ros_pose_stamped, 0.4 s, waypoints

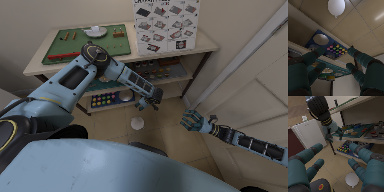R 378 -150 700, 21 97 -8, 92 -23 -31, 52, tips 19 -34 131, 19 34 131, -19 34 131, -19 -34 131. L 424 138 632, 15 45 -88, -95 32 0, 44, tips 18 30 131, 19 -30 132, -19 -30 131, -19 30 131. Base. Head 17 57. Camera 120 19 1239, 51 16 -84, 30 -96 0
right_pose: {position: {x: 0.3783, y: -0.1501, z: 0.6996}, orientation: {x: -0.637, y: -0.365, z: -0.455, w: 0.504}}
right_gripper: {position: 0.0517}
right_thumb: {thumb_x: 0.0186, thumb_y: -0.0338, thumb_z: 0.1314}
right_index: {index_x: 0.0186, index_y: 0.0341, index_z: 0.1309}
right_middle: {middle_x: -0.0186, middle_y: 0.0341, middle_z: 0.1309}
right_ring: {ring_x: -0.0186, ring_y: -0.0340, ring_z: 0.1309}
left_pose: {position: {x: 0.4238, y: 0.1379, z: 0.6316}, orientation: {x: -0.564, y: 0.789, z: 0.141, w: 0.198}}
left_gripper: {position: 0.0443}
left_thumb: {thumb_x: 0.0183, thumb_y: 0.0304, thumb_z: 0.1311}
left_index: {index_x: 0.0186, index_y: -0.0301, index_z: 0.1316}
left_middle: {middle_x: -0.0186, middle_y: -0.0304, middle_z: 0.1311}
left_ring: {ring_x: -0.0186, ring_y: 0.0304, ring_z: 0.1307}
base: {forward: 0.0000, left: 0.0000, turn_left: 0.000}
head: {pan: 0.300, tilt: 1.002}

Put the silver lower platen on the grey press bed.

right_pose: {position: {x: 0.3780, y: -0.1501, z: 0.5935}, orientation: {x: -0.637, y: -0.366, z: -0.455, w: 0.504}}
right_gripper: {position: 0.0519}
right_thumb: {thumb_x: 0.0186, thumb_y: -0.0340, thumb_z: 0.1314}
right_index: {index_x: 0.0186, index_y: 0.0342, index_z: 0.1312}
right_middle: {middle_x: -0.0186, middle_y: 0.0342, middle_z: 0.1312}
right_ring: {ring_x: -0.0186, ring_y: -0.0342, ring_z: 0.1312}
left_pose: {position: {x: 0.4237, y: 0.1376, z: 0.5257}, orientation: {x: -0.564, y: 0.789, z: 0.141, w: 0.198}}
left_gripper: {position: 0.0441}
left_thumb: {thumb_x: 0.0183, thumb_y: 0.0309, thumb_z: 0.1313}
left_index: {index_x: 0.0186, index_y: -0.0298, index_z: 0.1315}
left_middle: {middle_x: -0.0186, middle_y: -0.0311, middle_z: 0.1310}
